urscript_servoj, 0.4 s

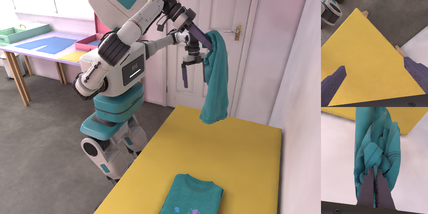R joints 133 15 -79 87 -95 93 -115, 507 -1 520, 76 11 -64, -15 99 0, 5. L joints 98 76 -79 127 -80 93 -164, 379 287 199, 17 -12 -98, 58 81 0, 128. Torso joints 311. Base. Camera 707 -893 811, -36 76 -54, 91 42 -1
servoj([2.3289, 0.2661, -1.3803, 1.5199, -1.6566, 1.6150, -2.0043]) # right
rq_move(246) # right
servoj([1.7183, 1.3232, -1.3758, 2.2091, -1.3989, 1.6146, -2.8567]) # left
rq_move(0) # left
set_torso([0.311])
set_base([0.000, 0.000, 0.0000])

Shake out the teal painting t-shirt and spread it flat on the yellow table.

servoj([2.3921, 0.1991, -1.3453, 1.3084, -1.6186, 1.6618, -2.1423]) # right
rq_move(249) # right
servoj([1.7179, 1.3216, -1.3762, 2.2076, -1.3998, 1.6146, -2.8565]) # left
set_base([0.000, 0.000, -0.0001])
